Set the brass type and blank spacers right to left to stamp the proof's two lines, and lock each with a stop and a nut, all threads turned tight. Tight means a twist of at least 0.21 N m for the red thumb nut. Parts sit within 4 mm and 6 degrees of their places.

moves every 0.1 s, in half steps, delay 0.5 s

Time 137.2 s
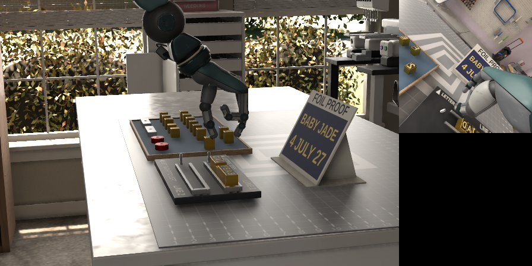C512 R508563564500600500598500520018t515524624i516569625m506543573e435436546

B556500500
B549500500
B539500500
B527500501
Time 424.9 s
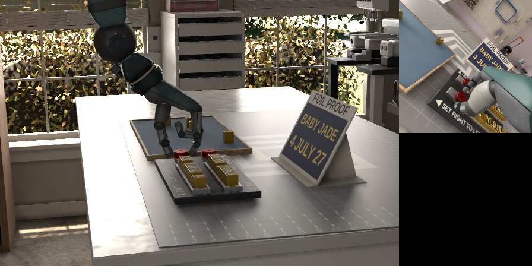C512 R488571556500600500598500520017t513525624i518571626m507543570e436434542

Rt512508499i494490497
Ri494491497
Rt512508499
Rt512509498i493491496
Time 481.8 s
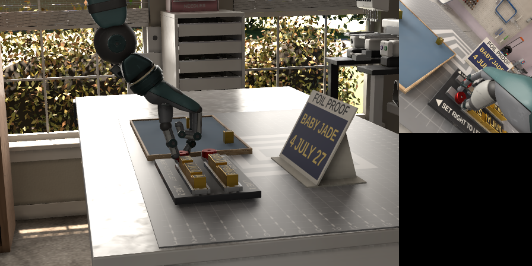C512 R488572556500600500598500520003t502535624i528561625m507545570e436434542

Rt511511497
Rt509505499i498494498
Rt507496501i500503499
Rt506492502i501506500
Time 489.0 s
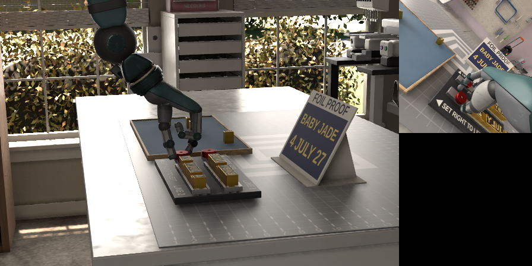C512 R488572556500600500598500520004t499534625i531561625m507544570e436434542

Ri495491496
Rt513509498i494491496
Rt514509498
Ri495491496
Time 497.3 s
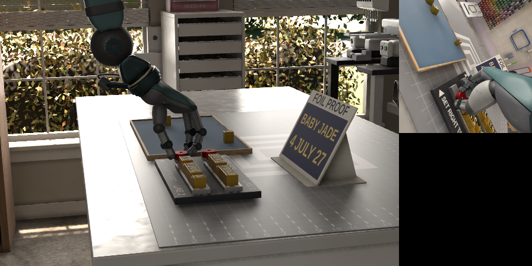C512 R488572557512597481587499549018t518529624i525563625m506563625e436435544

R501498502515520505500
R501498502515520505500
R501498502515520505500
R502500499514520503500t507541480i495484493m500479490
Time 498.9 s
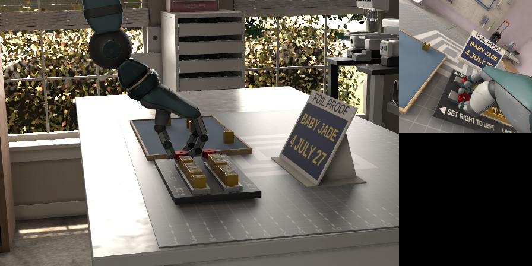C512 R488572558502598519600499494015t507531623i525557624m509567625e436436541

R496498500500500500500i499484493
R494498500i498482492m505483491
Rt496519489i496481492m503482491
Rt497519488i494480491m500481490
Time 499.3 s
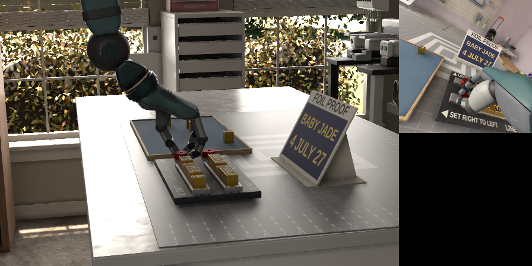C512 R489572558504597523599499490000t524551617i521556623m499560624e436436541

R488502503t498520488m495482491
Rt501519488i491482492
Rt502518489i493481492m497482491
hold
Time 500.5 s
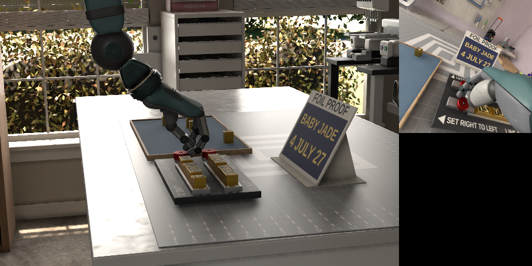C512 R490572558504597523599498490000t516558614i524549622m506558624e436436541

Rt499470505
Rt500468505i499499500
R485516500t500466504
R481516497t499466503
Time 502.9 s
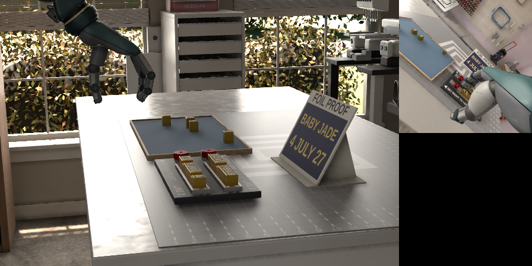C512 R461544552501600500598500521063t515508625i524585625m506586626e423404540

hold
hold
hold
hold
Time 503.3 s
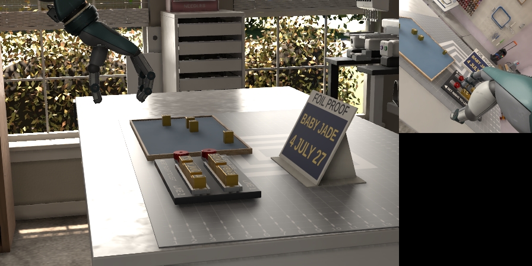C512 R461544552500600500598500521063t515508625i524585625m506586626e423404540

hold
hold
hold
hold
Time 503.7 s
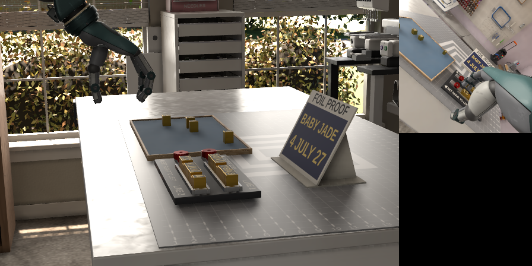C512 R461544552500600500598500521063t515508625i524585625m506586626e423404540

done
